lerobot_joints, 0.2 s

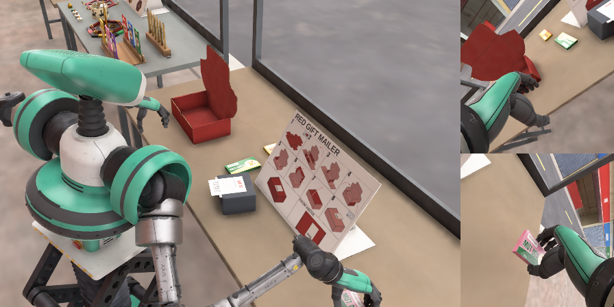R joints -37 33 65 120 37 -73 1, 234 -663 125, -15 -31 -94, 85 -53 4, 53, tips 14 14 124, 21 82 125, 4 82 125, -12 76 122, -28 78 109. L joints 10 73 -6 128 67 -61 13, 441 257 141, 1 0 -100, -89 45 -1, 73, tips 15 -3 124, 21 -91 126, 4 -91 125, -13 -91 121, -28 -92 108. Torso joints 243. Base. Camera -471 -871 1111, 61 51 -61, 64 -77 0
{"right_j1.pos": -37.1, "right_j2.pos": 33.2, "right_j3.pos": 65.5, "right_j4.pos": 120.2, "right_j5.pos": 36.6, "right_j6.pos": -73.1, "right_j7.pos": 0.6, "right_grip.pos": 55, "right_thumb_x.pos": 13.6, "right_thumb_y.pos": 14.4, "right_thumb_z.pos": 124.4, "right_index_x.pos": 20.8, "right_index_y.pos": 82.3, "right_index_z.pos": 125.3, "right_middle_x.pos": 4.1, "right_middle_y.pos": 82.5, "right_middle_z.pos": 125.1, "right_ring_x.pos": -12.5, "right_ring_y.pos": 75.7, "right_ring_z.pos": 121.5, "right_little_x.pos": -27.7, "right_little_y.pos": 78.0, "right_little_z.pos": 109.2, "left_j1.pos": 10.1, "left_j2.pos": 72.9, "left_j3.pos": -5.9, "left_j4.pos": 127.8, "left_j5.pos": 66.7, "left_j6.pos": -61.4, "left_j7.pos": 12.6, "left_grip.pos": 76, "left_thumb_x.pos": 14.8, "left_thumb_y.pos": -2.9, "left_thumb_z.pos": 124.4, "left_index_x.pos": 21.3, "left_index_y.pos": -90.5, "left_index_z.pos": 125.8, "left_middle_x.pos": 4.0, "left_middle_y.pos": -90.8, "left_middle_z.pos": 125.4, "left_ring_x.pos": -12.6, "left_ring_y.pos": -91.1, "left_ring_z.pos": 121.3, "left_little_x.pos": -27.7, "left_little_y.pos": -91.5, "left_little_z.pos": 108.4, "t1.pos": 242.9, "forward.pos": 0.0, "left.pos": 0.0, "turn_left.pos": 0.0}

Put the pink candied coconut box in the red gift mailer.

{"right_j1.pos": -37.1, "right_j2.pos": 33.2, "right_j3.pos": 65.5, "right_j4.pos": 120.4, "right_j5.pos": 36.5, "right_j6.pos": -73.3, "right_j7.pos": 0.8, "right_grip.pos": 40, "right_thumb_x.pos": 14.9, "right_thumb_y.pos": 31.3, "right_thumb_z.pos": 122.2, "right_index_x.pos": 20.6, "right_index_y.pos": 73.0, "right_index_z.pos": 124.6, "right_middle_x.pos": 4.1, "right_middle_y.pos": 75.6, "right_middle_z.pos": 123.8, "right_ring_x.pos": -12.5, "right_ring_y.pos": 75.5, "right_ring_z.pos": 121.5, "right_little_x.pos": -27.7, "right_little_y.pos": 77.8, "right_little_z.pos": 109.2, "left_j1.pos": 9.9, "left_j2.pos": 73.0, "left_j3.pos": -5.7, "left_j4.pos": 127.7, "left_j5.pos": 66.9, "left_j6.pos": -61.2, "left_j7.pos": 12.4, "left_grip.pos": 76, "left_thumb_x.pos": 14.8, "left_thumb_y.pos": -3.0, "left_thumb_z.pos": 124.4, "left_index_x.pos": 21.2, "left_index_y.pos": -90.2, "left_index_z.pos": 125.7, "left_middle_x.pos": 4.1, "left_middle_y.pos": -90.5, "left_middle_z.pos": 125.4, "left_ring_x.pos": -12.4, "left_ring_y.pos": -90.8, "left_ring_z.pos": 121.3, "left_little_x.pos": -28.0, "left_little_y.pos": -92.7, "left_little_z.pos": 108.4, "t1.pos": 242.8, "forward.pos": 8.9, "left.pos": 26.6, "turn_left.pos": -0.7}
